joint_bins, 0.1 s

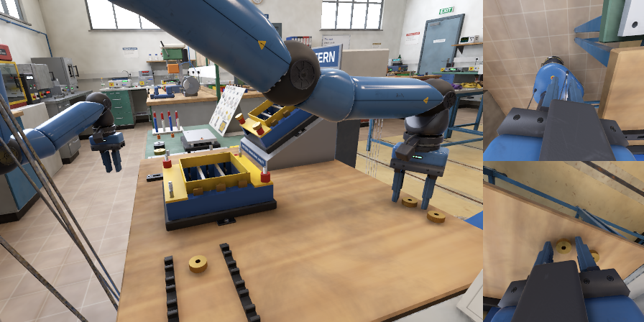R joints 35 48 38 0 -86 -32, 579 -567 18, 0 0 -100, -5 -100 0, 46. L joints 18 -13 122 0 -109 22, 335 300 -1, 1 0 -100, 64 -77 1, 22. Torso joints 670. Base. Camera -64 -588 313, 74 58 -34, 60 -80 -4

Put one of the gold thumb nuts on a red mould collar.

128 128 129 128 128 128 16 128 128 128 128 128 128 59 128 128 128 128
